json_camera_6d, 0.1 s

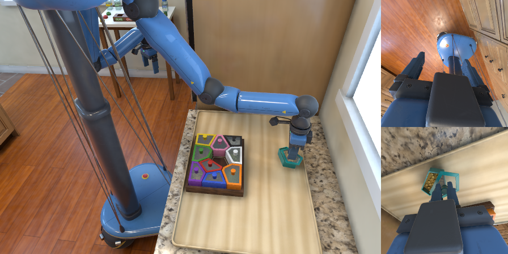R 378 100 1047, 5 74 67, -27 65 -70, 16. L -220 -332 1573, 5 74 67, 61 51 -61, 94. Base. Camera 882, -5 -74 -67
{"right": {"position": [0.378, 0.100, 1.047], "rotation": [0.961, 0.148, -0.235, -0.273, 0.655, -0.705], "gripper": 0.016}, "left": {"position": [-0.220, -0.332, 1.573], "rotation": [0.789, -0.443, 0.425, 0.612, 0.505, -0.609], "gripper": 0.094}, "base": [0.000, 0.000, 0.000]}

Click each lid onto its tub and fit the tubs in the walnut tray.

{"right": {"position": [0.380, 0.096, 1.057], "rotation": [0.960, 0.143, -0.239, -0.273, 0.659, -0.701], "gripper": 0.000}, "left": {"position": [-0.220, -0.332, 1.574], "rotation": [0.789, -0.443, 0.425, 0.612, 0.505, -0.609], "gripper": 0.094}, "base": [0.000, 0.000, 0.000]}
